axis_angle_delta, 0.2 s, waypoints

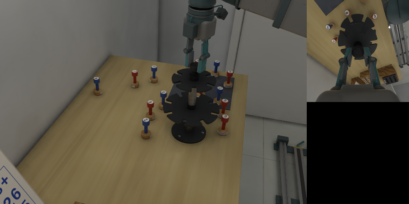R 615 -166 243, 0 0 -100, -88 48 1, 30. Base. Camera 526 607 664, 21 -79 -58, -96 -27 1

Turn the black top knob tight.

position: 0.0 0.0 0.0; rotation: -0.01 0.00 -1.00 38.5; gripper: 2.1
base: 0.0 0.0 0.0
